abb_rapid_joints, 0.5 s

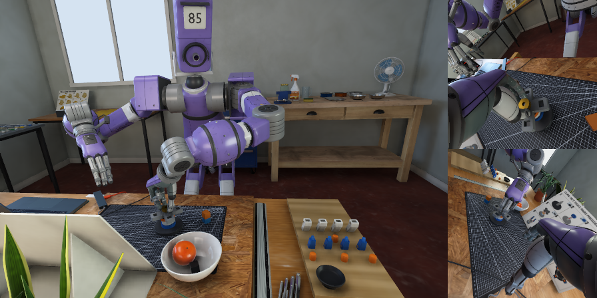R joints 41 61 6 129 81 -83 -8, 416 -258 171, 0 -1 -100, 70 71 -1, 96, tips 15 -12 123, 21 106 124, 4 106 125, -13 107 122. L joints 112 20 -92 79 119 -70 -75, 474 -34 91, 0 -1 -100, 59 81 0, 20, tips 16 -33 124, 24 -69 125, 6 -68 125, -10 -44 55. Torso joints 360. Base. Camera 1081 223 479, -94 -11 -32, -11 99 -4
T_ROB_R: MoveAbsJ [40.7,61.3,5.7,128.7,81.2,-83.0,-8.4], vmax, fine, tool0;
T_ROB_R: g_MoveTo 96.0;
T_ROB_R: Set_thumb [15.1,-12.1,123.0];
T_ROB_R: Set_index [21.1,105.7,124.2];
T_ROB_R: Set_middle [4.0,106.4,125.3];
T_ROB_R: Set_ring [-12.5,106.8,121.6];
T_ROB_L: MoveAbsJ [112.5,20.4,-92.5,79.4,118.8,-70.0,-75.5], vmax, fine, tool0;
T_ROB_L: g_MoveTo 20.4;
T_ROB_L: Set_thumb [15.6,-32.7,124.2];
T_ROB_L: Set_index [23.6,-68.7,125.5];
T_ROB_L: Set_middle [5.8,-67.6,125.0];
T_ROB_L: Set_ring [-10.0,-43.7,55.2];
Set_torso [359.6];
Set_base [0.0,0.0,0.0];

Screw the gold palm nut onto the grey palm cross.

T_ROB_R: MoveAbsJ [40.8,61.4,5.7,128.7,81.3,-83.1,-8.4], vmax, fine, tool0;
T_ROB_R: Set_thumb [14.9,-12.0,123.1];
T_ROB_R: Set_index [21.1,105.6,124.3];
T_ROB_R: Set_middle [3.9,106.3,125.3];
T_ROB_R: Set_ring [-12.6,106.7,121.6];
T_ROB_L: MoveAbsJ [114.1,-1.8,-95.1,51.5,116.2,-104.8,-127.6], vmax, fine, tool0;
T_ROB_L: g_MoveTo 5.5;
T_ROB_L: Set_thumb [15.8,-42.6,121.3];
T_ROB_L: Set_index [22.7,-63.0,124.3];
T_ROB_L: Set_middle [5.9,-63.4,123.6];
T_ROB_L: Set_ring [-10.0,-43.7,55.3];
